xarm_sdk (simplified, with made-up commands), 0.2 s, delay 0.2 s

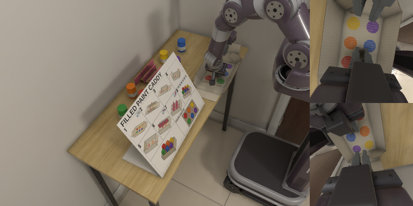R 409 -82 105, -1 0 -100, 99 -12 -1, 10. L 398 -14 19, 4 -51 -86, -100 -5 -1, 16. Base. Camera 59 952 969, 41 -51 -75, -84 -53 -10
right.set_servo_cartesian([409.0, -82.1, 104.6, -179.5, 0.1, 83.1])
right.set_gripper_position(90)
left.set_servo_cartesian([398.0, -14.1, 19.0, -179.1, -30.7, -87.5])
left.set_gripper_position(144)
base.move(0.0, 0.0, 0.0)

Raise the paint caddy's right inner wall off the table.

right.set_servo_cartesian([409.6, -80.4, 60.1, -179.1, -3.9, 92.0])
right.set_gripper_position(475)
left.set_servo_cartesian([395.0, -15.4, 9.4, -179.5, -30.3, -87.3])
left.set_gripper_position(145)
